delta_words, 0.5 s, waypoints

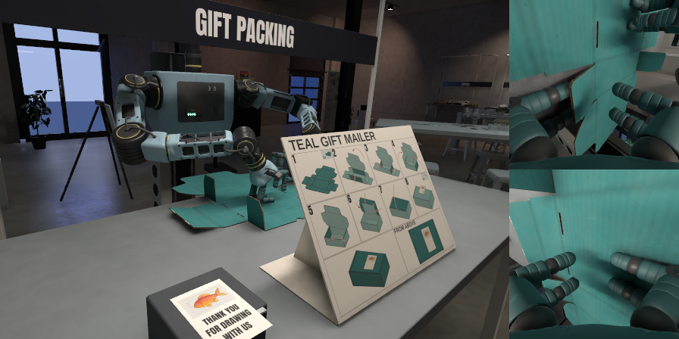R 76 336 939, 45 82 34, -65 57 -51, 37, tips 19 -28 112, 19 26 111, -19 25 111, -19 -27 111. L 92 319 1091, -60 65 -47, -51 -76 -39, 39, tips 19 27 112, 19 -28 112, -19 -27 112, -19 27 112. Base. Camera 349, 1 26 97, 100 -3 0

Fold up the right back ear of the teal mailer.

R down 7 away 1 tipaway 1 open 6t500500500i500510504m500510505r500500501 L left 15 up 31 near 13 tipnear 2 tipleft 3 open 1t500499500i500500500m500500500r500501500 B500500500
